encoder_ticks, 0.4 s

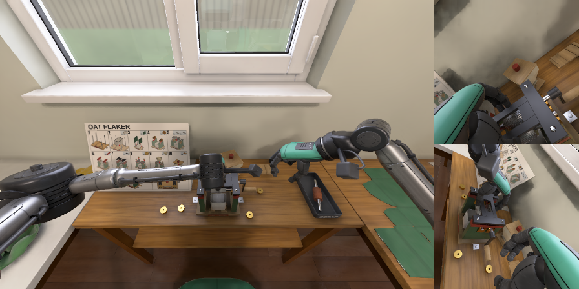R joints 12 50 -1 130 72 -85 -14, 384 -206 219, -1 0 -100, 61 79 -1, 32, tips 15 24 124, 24 70 125, 6 70 125, -10 41 66, -21 39 59. L joints 67 29 -84 120 27 -92 86, 417 -4 149, 4 -1 -100, -100 0 -4, 49, tips 14 -15 124, 23 -78 125, 6 -79 126, -10 -43 56, -22 -42 51. Torso joints 320. Head 0 38. Camera 110 0 584, 75 0 -66, 0 -100 0
2182,2621,2031,3525,2872,1081,1885,32,15,24,124,24,70,125,6,70,125,-10,41,66,-21,39,59,2805,2382,1091,3410,2355,996,3026,49,14,-15,124,23,-78,125,6,-79,126,-10,-43,56,-22,-42,51,320,2048,2481

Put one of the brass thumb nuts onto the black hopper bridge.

2182,2622,2031,3525,2872,1081,1885,32,15,24,124,24,70,125,6,70,125,-10,41,66,-21,39,59,2795,2381,1082,3403,2341,1007,3030,34,16,-37,120,23,-67,124,5,-68,122,-10,-43,56,-21,-42,51,320,2047,2481
